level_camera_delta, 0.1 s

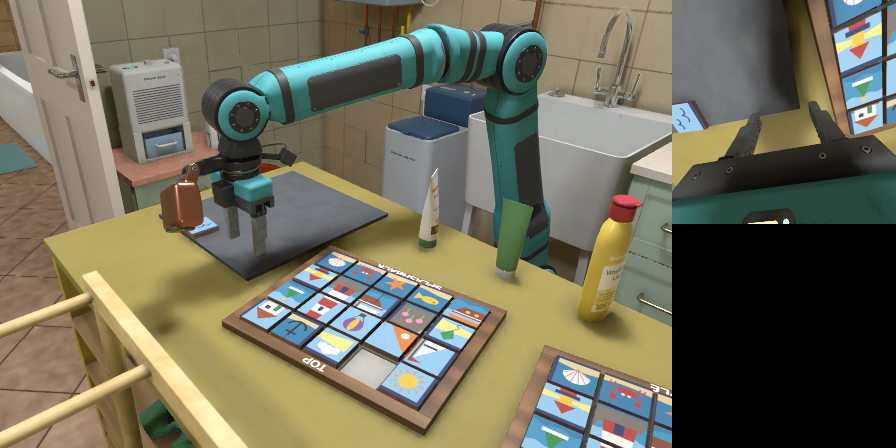R -150 442 773, 1 100 0, 70 -1 -72, 66. Camera 507, 0 47 88, 100 -1 0

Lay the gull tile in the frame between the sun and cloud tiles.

R436508574501505501500
